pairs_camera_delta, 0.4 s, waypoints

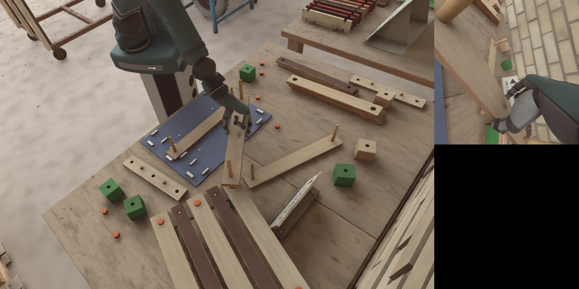R 68 -41 963, -2 91 40, 96 13 -26, 33, tips 16 13 125, 16 79 125, 6 45 63. Base. Camera 1738, -12 -62 -77

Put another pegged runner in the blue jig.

position x=+0 y=-1 z=+0 rotation rx=+0.0 ry=+0.0 rz=-0.1 grip=-15 thumb thumb_x=+1 thumb_y=+22 thumb_z=-3 index index_x=+2 index_y=-23 index_z=-5 middle middle_x=+0 middle_y=+0 middle_z=+0 | base forward=-122 left=+12 turn_left=-11.9
